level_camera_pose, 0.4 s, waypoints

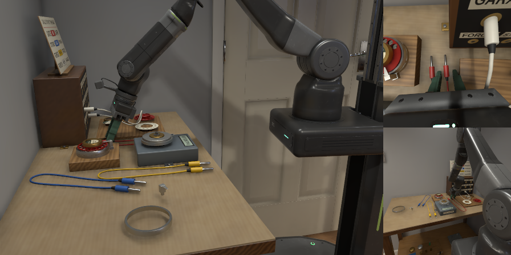R -262 339 999, -40 91 -13, -32 0 95, 27. Base. Camera 363, 0 30 95, 100 1 0
R435585500460591487468500595027 B500500500

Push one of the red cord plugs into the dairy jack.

R434587500460591487468500595000
